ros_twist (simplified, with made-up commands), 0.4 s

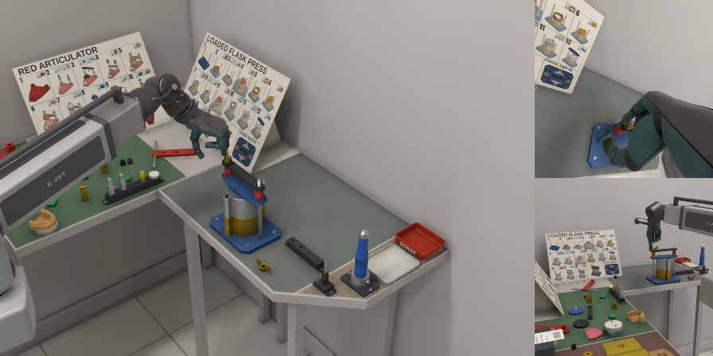R 687 155 1043, 0 0 -100, 92 -38 0, 24, tips 15 16 122, 15 73 123, 6 36 86, -9 31 78, -18 32 70. Base. Camera -47 -1183 2029, 46 68 -57, 83 -56 -1

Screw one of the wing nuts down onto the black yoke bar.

twist: {linear: {x: 0.018, y: -0.052, z: -0.003}, angular: {x: 0.00, y: 0.00, z: 0.00}}
gripper: {position: 0.027}
thumb: {thumb_x: 0.000, thumb_y: 0.000, thumb_z: 0.000}
index: {index_x: -0.001, index_y: 0.011, index_z: 0.000}
middle: {middle_x: 0.000, middle_y: 0.000, middle_z: 0.000}
ring: {ring_x: 0.000, ring_y: 0.000, ring_z: 0.000}
little: {little_x: 0.000, little_y: 0.000, little_z: 0.000}
cmd_vel: {linear: {x: 0.000, y: 0.001}, angular: {z: 0.002}}
